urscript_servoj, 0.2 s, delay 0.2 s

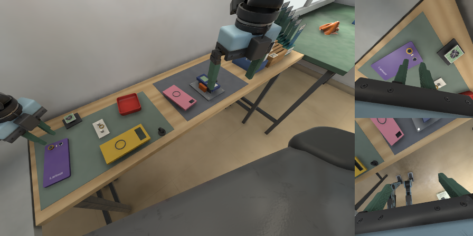R joints 2 134 40 118 126 -75 49, 423 -264 227, 0 0 -100, 0 -100 0, 110. L joints 129 50 -104 96 -85 82 -81, 545 294 67, 0 0 -100, 81 -59 0, 26. Torso joints 361. Base. Camera 198 -26 451, 56 -21 -80, -36 -93 0
servoj([0.0404, 2.3448, 0.6934, 2.0671, 2.1914, -1.3113, 0.8620]) # right
rq_move(0) # right
servoj([2.2442, 0.8676, -1.8176, 1.6689, -1.4913, 1.4271, -1.4154]) # left
rq_move(194) # left
set_torso([0.361])
set_base([0.000, 0.000, 0.0000])

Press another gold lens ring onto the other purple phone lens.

servoj([0.0420, 2.3444, 0.6940, 2.0663, 2.1923, -1.3126, 0.8614]) # right
servoj([2.2390, 0.6284, -1.7793, 1.5756, -1.4572, 1.4487, -1.4224]) # left
set_base([0.000, 0.000, -0.0001])
